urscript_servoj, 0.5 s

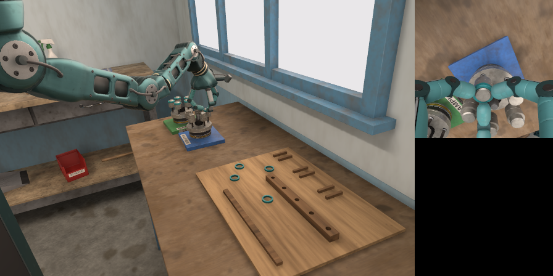R joints -46 57 54 -7 -72 -169, 532 443 115, 0 0 -100, -82 -57 0, 23, tips 0 -21 136, 17 10 136, -16 9 136. Torso joints 586. Base. Camera 286 -580 498, 20 88 -43, 96 -27 -10
servoj([-0.7952, 1.0003, 0.9349, -0.1263, -1.2488, -2.9535])
rq_move(215)
set_thumb([0.000, -0.021, 0.136])
set_index([0.017, 0.010, 0.136])
set_middle([-0.016, 0.009, 0.136])
set_torso([0.586])
set_base([0.000, 0.000, 0.0000])

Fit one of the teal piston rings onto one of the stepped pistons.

servoj([-0.7965, 1.0005, 0.9354, -0.1294, -1.2490, -2.9501])
rq_move(209)
set_thumb([0.000, -0.023, 0.136])
set_index([0.019, 0.011, 0.136])
set_middle([-0.018, 0.010, 0.136])
set_base([0.000, 0.000, 0.0002])
